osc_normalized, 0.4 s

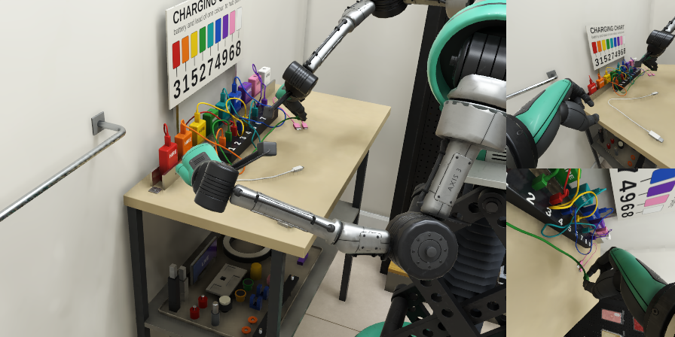R 460 -181 93, -28 -52 -81, 84 -53 5, 2, tips 15 35 124, 16 58 125, 7 45 63, -10 43 56, -22 42 51. L 456 304 162, 7 -62 -78, -79 45 -42, 8, tips 15 -31 125, 15 -64 125, 6 -44 74, -10 -40 66, -21 -39 60. Base. Camera 23 1179 744, 33 -80 -50, -92 -40 4

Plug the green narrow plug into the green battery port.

[-0.060, 0.093, 0.126, 0.325, -0.225, 0.209, 0.99, 0.003, -0.001, -0.003, 0.000, 0.004, 0.001, 0.000, 0.000, 0.000, 0.000, 0.000, 0.000, 0.000, 0.000, 0.000, 0.000, 0.000, 0.000, 0.000, 0.000, 0.000, 0.84, 0.000, 0.000, 0.000, 0.000, 0.000, 0.000, 0.000, 0.000, 0.000, 0.000, 0.000, 0.000, 0.000, 0.000, 0.000, 0.000, 0.000, 0.000]
